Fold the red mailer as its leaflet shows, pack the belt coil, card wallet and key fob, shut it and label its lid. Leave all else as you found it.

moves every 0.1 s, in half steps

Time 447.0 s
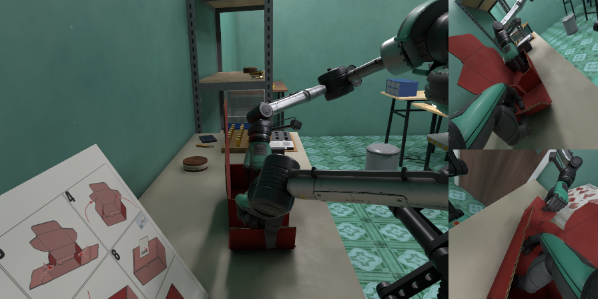C518 R521588438499600501488501401050t515514624i524579625m507579625r490540567l479540559e590525508 L514581379498598519508519402004t518469607i519445608m507456574r490460566l479461560e578520297

L498500507496500498500t500497498i500502498
L498500507494500499500t501488495i502507495m500500498r500499498l500500498
L498500507494500499500t502480490i503514490m500500497r500500497l500500497
L498500507496500498500t503476484i504517486m500500497r500500497l501500497
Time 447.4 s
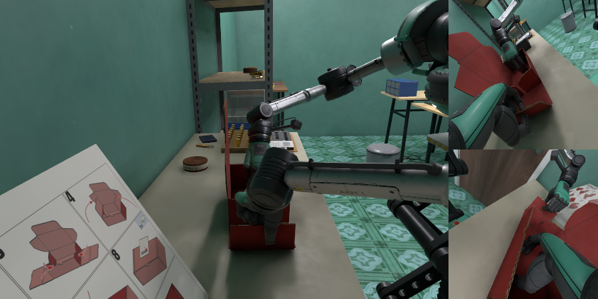C518 R522588438499600501488501401050t515514624i524579625m506579625r490540567l479540559e590525508 L514581380498599516508516402000t518466606i520451604m507456572r490459564l479461558e576519298

L497488513492500499500t503478485i503514489m500500497r500500497l501499497e487486506
L497466525486500499500t503476484i504517488m500500497r500500497e476476509
Ri499497501 L496450537480500498500m500500497l500500498
L497448547476498496500i504517487m500500497r500500497l500500498
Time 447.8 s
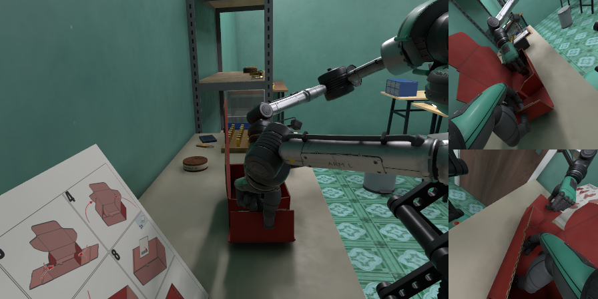C518 R522588438499600501488501401050t515514624i524579625m506579625r490540567l479540559e590525508 L514575384499600506507506400000t518466607i520452606m506455571r490460560l479460555e572516300

L496450558476498496500t503475482i504517485l500500498
L496458565477498498500
Rm500502501 L496468571479498499500m500500497r500499498l500499498
Ri500498500 L494478575479498496500
